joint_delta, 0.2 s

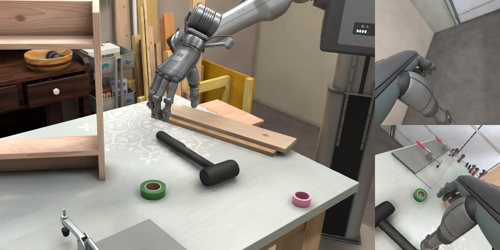R joints 19 57 115 38 -95 46, 596 -527 185, 0 1 -100, 91 -42 0, 106, tips 18 -6 148, 25 118 149, 5 118 149, -15 119 145, -33 118 125. L joints 33 51 98 47 -90 15, 689 495 222, 0 0 -100, -100 0 0, 114, tips 18 13 147, 25 -124 148, 5 -124 149, -15 -125 145, -33 -123 122. Torso joints 811. Camera 1721 -225 675, -88 -22 -42, -26 96 4

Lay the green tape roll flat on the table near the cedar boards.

R554381395328460505501t500500500i500500501m500501500r500500500l500501500 L500501500501500500500
